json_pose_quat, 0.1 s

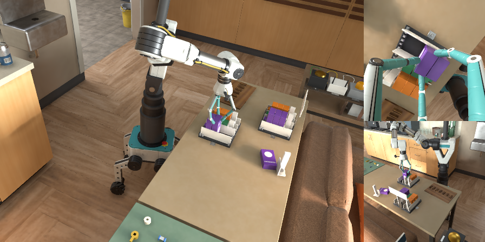R 363 -377 910, 4 -3 -100, -94 34 -4, 43, tips 0 -16 195, 32 11 199, -32 11 199. Base. Camera 211 -1506 1781, -1 78 -63, 99 8 8
{"arm": {"position": [0.363, -0.377, 0.910], "rotation": [0.006, -0.574, 0.819, -0.023], "gripper": 0.043, "thumb": [0.000, -0.016, 0.195], "index": [0.032, 0.011, 0.199], "middle": [-0.032, 0.011, 0.199]}, "base": [0.000, 0.000, 0.000]}

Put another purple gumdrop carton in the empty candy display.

{"arm": {"position": [0.363, -0.377, 0.906], "rotation": [0.006, -0.573, 0.819, -0.024], "gripper": 0.028, "thumb": [0.000, -0.015, 0.195], "index": [0.019, 0.008, 0.196], "middle": [-0.019, 0.008, 0.196]}}
